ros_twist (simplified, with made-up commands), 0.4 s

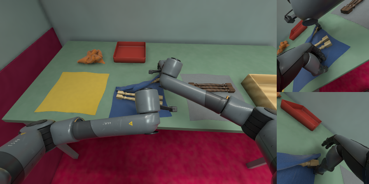R 716 -133 31, 23 -1 -97, 97 -5 23, 83, tips 17 -3 124, 28 96 125, 6 97 125, -17 97 121. L 451 -48 18, -11 0 -99, -99 4 11, 20, tips 17 -29 124, 25 -64 125, 6 -65 125, -14 -66 121. Base. Head 0 49. Camera 128 0 537, 66 0 -75, 0 -100 0

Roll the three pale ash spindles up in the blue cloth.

right_twist: {linear: {x: 0.024, y: 0.012, z: -0.001}, angular: {x: 0.00, y: 0.00, z: 0.00}}
right_gripper: {position: 0.083}
right_thumb: {thumb_x: 0.000, thumb_y: 0.000, thumb_z: 0.000}
right_index: {index_x: 0.000, index_y: 0.000, index_z: 0.000}
right_middle: {middle_x: 0.000, middle_y: 0.000, middle_z: 0.000}
right_ring: {ring_x: 0.000, ring_y: 0.000, ring_z: 0.000}
left_twist: {linear: {x: 0.000, y: 0.000, z: 0.000}, angular: {x: 0.00, y: 0.00, z: 0.00}}
left_gripper: {position: 0.021}
left_thumb: {thumb_x: 0.000, thumb_y: 0.000, thumb_z: 0.000}
left_index: {index_x: 0.000, index_y: 0.000, index_z: 0.000}
left_middle: {middle_x: 0.000, middle_y: 0.000, middle_z: 0.000}
left_ring: {ring_x: 0.000, ring_y: 0.000, ring_z: 0.000}
cmd_vel: {linear: {x: 0.000, y: 0.000}, angular: {z: 0.000}}
head: {pan: 0.00, tilt: 0.00}
